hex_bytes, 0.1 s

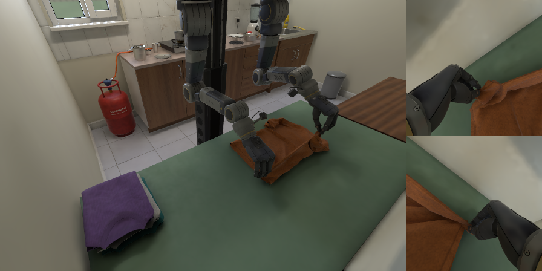R 207 511 442, 13 97 -21, 49 -25 -84, 0, tips 17 38 125, 17 51 125, 5 44 124, -13 47 121, -27 49 109. L 472 450 606, 14 97 -18, -61 23 76, 0, tips 16 -40 124, 24 -52 126, 3 -47 125, -13 -47 122, -28 -49 110. Base. Camera 1354, -1 61 79, 100 2 0

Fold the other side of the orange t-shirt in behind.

8037F1810800800800FE880080080080080080080080080080080080080080080080383A84F8267F67DCFFF800800800800800800800800800800800800800800800800800800
